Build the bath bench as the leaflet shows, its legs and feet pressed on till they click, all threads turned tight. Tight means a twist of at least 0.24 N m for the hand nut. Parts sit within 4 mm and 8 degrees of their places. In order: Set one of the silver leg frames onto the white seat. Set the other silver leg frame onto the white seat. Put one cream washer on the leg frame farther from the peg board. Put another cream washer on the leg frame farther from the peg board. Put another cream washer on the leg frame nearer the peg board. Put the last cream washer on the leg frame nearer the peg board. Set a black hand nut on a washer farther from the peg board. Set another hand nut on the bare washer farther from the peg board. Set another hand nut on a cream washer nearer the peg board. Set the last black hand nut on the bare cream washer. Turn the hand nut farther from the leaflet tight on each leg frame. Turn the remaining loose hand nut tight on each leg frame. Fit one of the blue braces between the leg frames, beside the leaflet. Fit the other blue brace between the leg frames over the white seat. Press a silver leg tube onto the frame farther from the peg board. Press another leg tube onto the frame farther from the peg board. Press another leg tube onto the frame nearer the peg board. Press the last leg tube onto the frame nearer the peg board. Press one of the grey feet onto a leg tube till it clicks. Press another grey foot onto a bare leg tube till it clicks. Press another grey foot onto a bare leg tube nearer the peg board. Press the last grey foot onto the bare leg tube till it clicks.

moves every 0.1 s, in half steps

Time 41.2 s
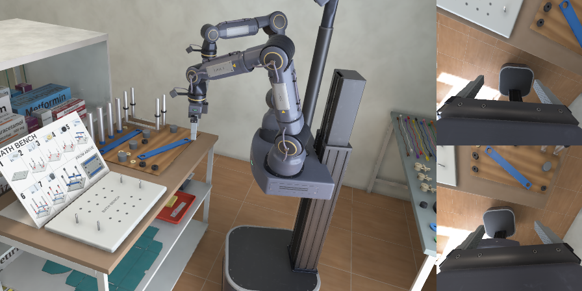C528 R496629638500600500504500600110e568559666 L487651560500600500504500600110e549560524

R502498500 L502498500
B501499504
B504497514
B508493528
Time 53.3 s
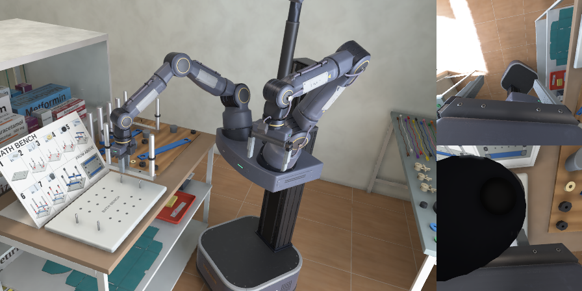C528 R417700559500600501534499594024e466597602 L547638489500600500417500556110e611561533

R501520498
R501516503
R501510503
hold
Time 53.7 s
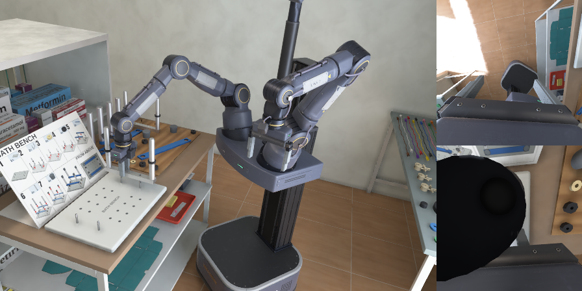C528 R418704559500600500534500594024e465599601 L547638489500600500417500556110e611561533

hold
hold
hold
hold
hold
R501498503
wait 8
R501498503
R501502503
R501506503
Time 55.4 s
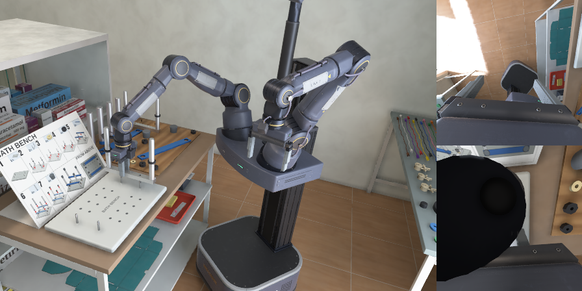C528 R417704559500600500534500594024e465599602 L547638489500600500417500556110e610561533

R501508503
R501508503
R502508501
R502510501
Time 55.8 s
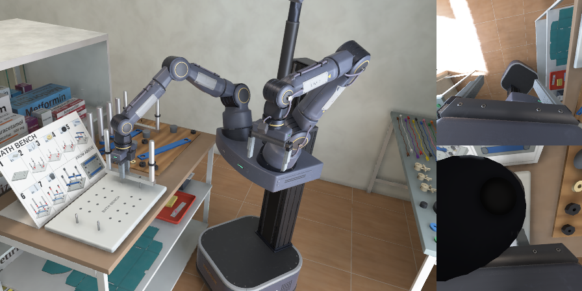C528 R417707559500600500534500594024e464601601 L547638489500600500417500556110e610561533

R502510501
R501510503
R501508503
R502508501
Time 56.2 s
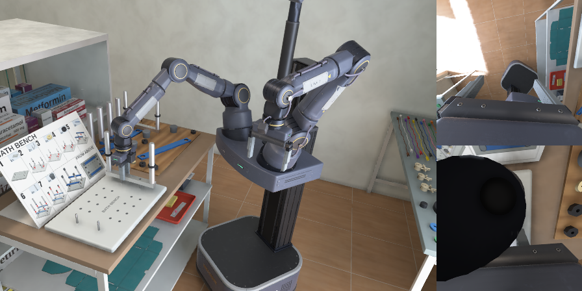C528 R417709559500600500534500594024e464602601 L547638489500600500417500556110e610561533

R502508501
R500510500
R499508502
R501508503
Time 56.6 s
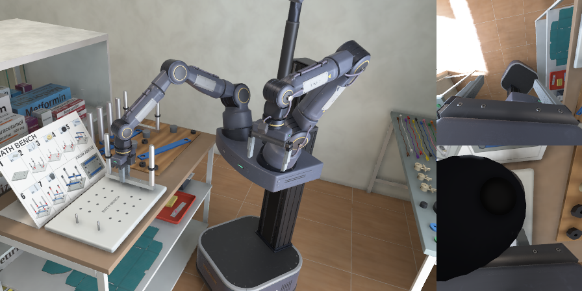C528 R417712559500600500534500594024e463604600 L547638489500600500417500556110e610561533

R501510503
R502510501
R502510501
R502508501
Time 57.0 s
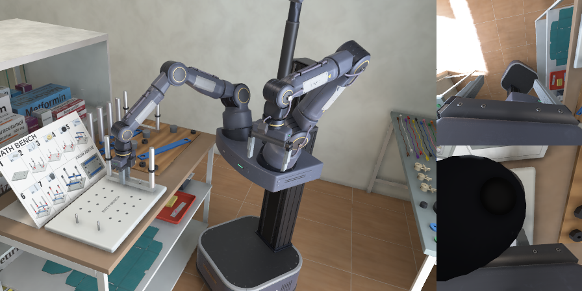C528 R417714559500600500534500594024e463605599 L547638489500600500417500556110e610561533

R501506503
R501502503
hold
hold
hold
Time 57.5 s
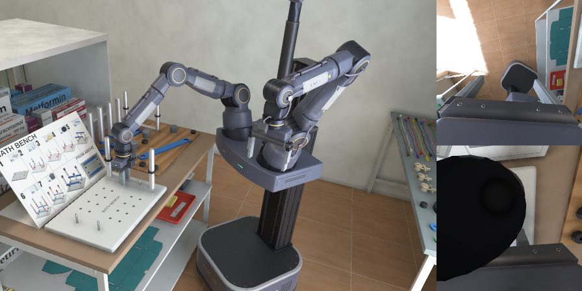C528 R417715559500600500534500594024e462606599 L547638489500600500417500556110e610561533

R502498501500500500526
hold
hold
hold
hold
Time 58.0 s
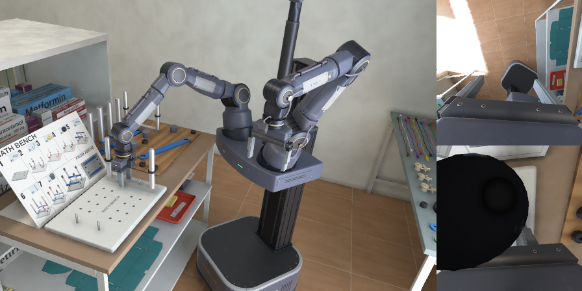C528 R417715559500600500534500594050e462606599 L547638489500600500417500556110e610561533

hold
R501490503
R501468503
R501450503
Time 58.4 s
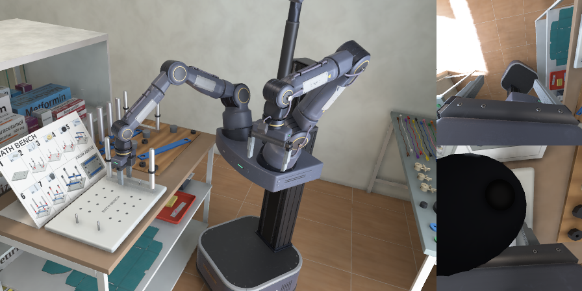C528 R417711559500600500534500594050e463604600 L547638489500600500417500556110e610561533

R500444500
R506448516
R513458548
R521468580
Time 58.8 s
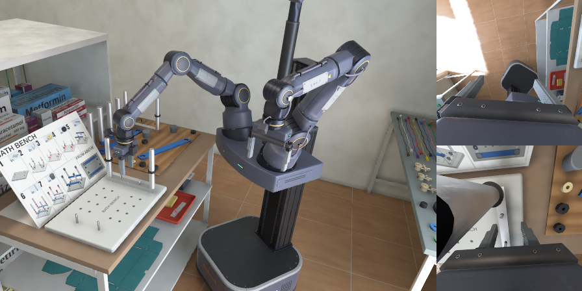C528 R419702565500600500534500594050e465596604 L547638489500600500417500557110e610561533

R523476599500502500500
R521478608
R515480612
R510482614500500500500
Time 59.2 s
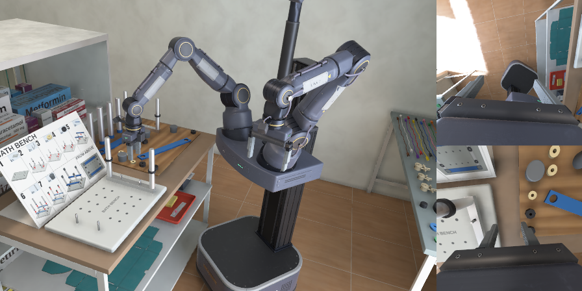C528 R423697588500600500535500594050e468585618 L547638490500600500417500556110e610561533

R506488613e505472575
R502490611
R496492615
R492494613
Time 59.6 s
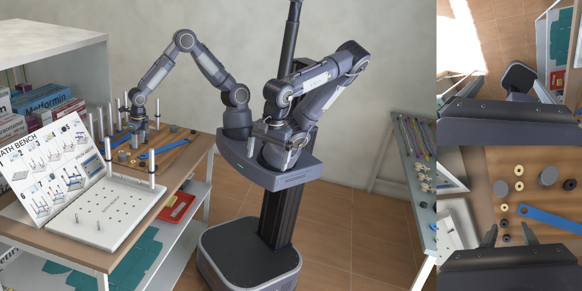C528 R423696608500600500534500594050e470579633 L547638490500600500417500556110e610561533

R488496613
R483498609
R481500610
R476502610
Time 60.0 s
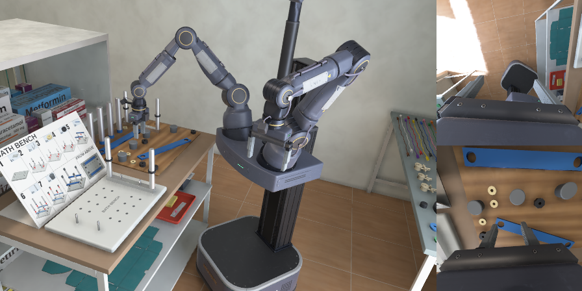C528 R419696634500600500534500594050e470579645 L547638490500600500417500556110e610561533

R474504609
R473504608500502500500
R472506606
R470506609
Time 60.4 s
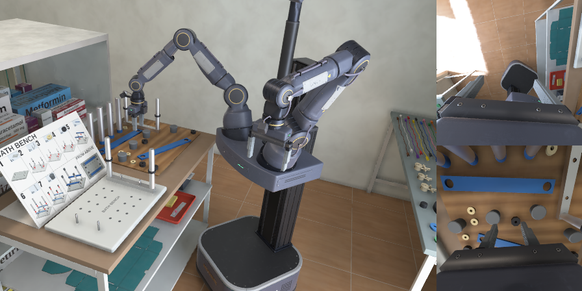C528 R413697656500600500535500594050e469583655 L547638490500600500417500556110e610561533

R472506606
R471506608
R471506608
R475504603
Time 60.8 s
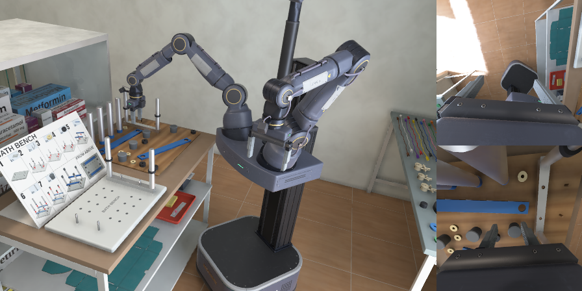C528 R406699679500600500535500594050e466590665 L547638490500600500417500556110e610561533

R479502600
R484502589
R488502576
R491500562
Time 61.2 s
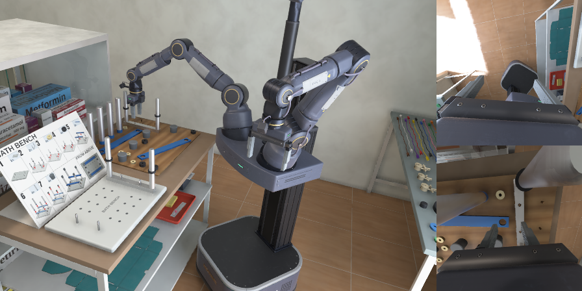C528 R403699696500600500535500594050e464598672 L547638490500600500417500556110e610561533

R496498547
R500498538
R502500529
R502502519
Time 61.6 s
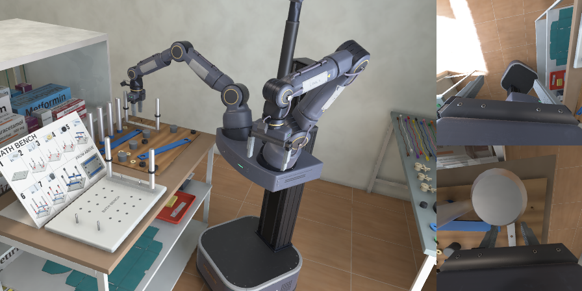C528 R402700704500600500535500594050e464601676 L547638490500600500417500556110e610561533

R502500510
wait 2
R503498499
hold
R503510499
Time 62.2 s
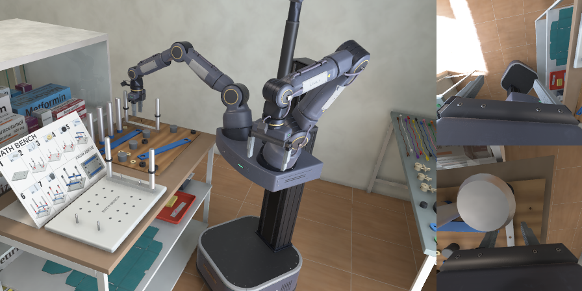C528 R402700704500600500535500594050e464602676 L547638490500600500417500556110e610561533

R503534499500502500500
R503554499
R503562499
R501560498
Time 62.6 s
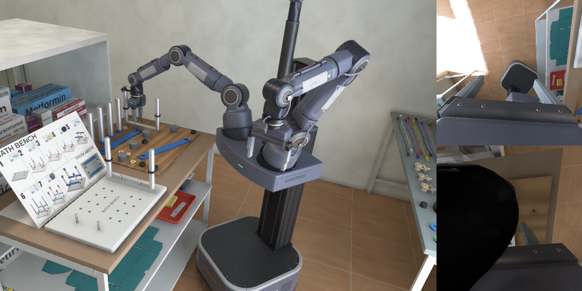C528 R402710704500600500536500593050e462608677 L547638490500600500417500556110e610561533

R503556499
R503542499
R503520499
hold
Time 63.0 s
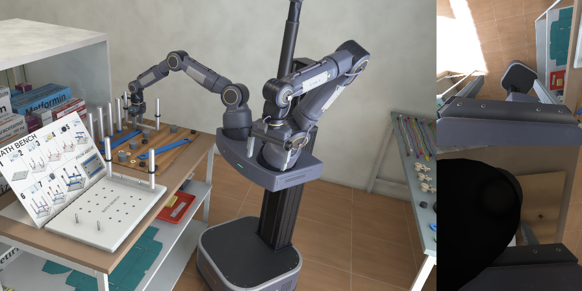C528 R402719704500600500536500593050e460614678 L547638490500600500417500556110e610561533

hold
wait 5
R503498499500500500460
R501498498500500500460
R501498498500500500460
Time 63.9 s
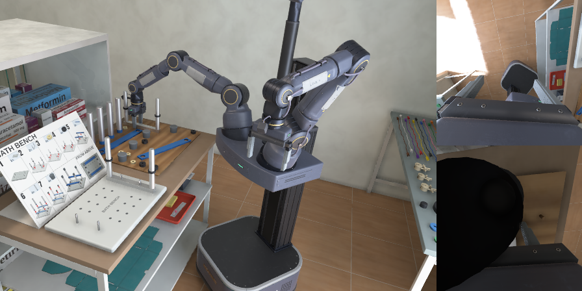C528 R402719704500600500536500593050e460613677 L547638490500600500417500556110e610561533

R503496499
hold
R503498499500500500461
hold
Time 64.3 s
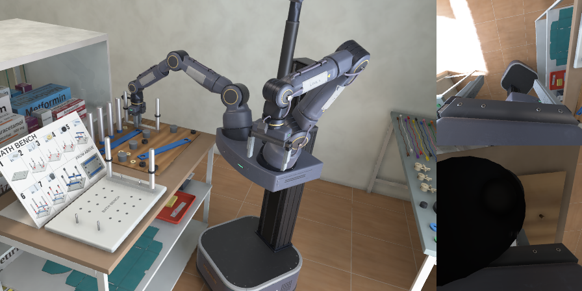C528 R402719704500600500536500593024e460613677 L547638490500600500417500556110e610561533

hold
R503486499
R502464501
R507438490
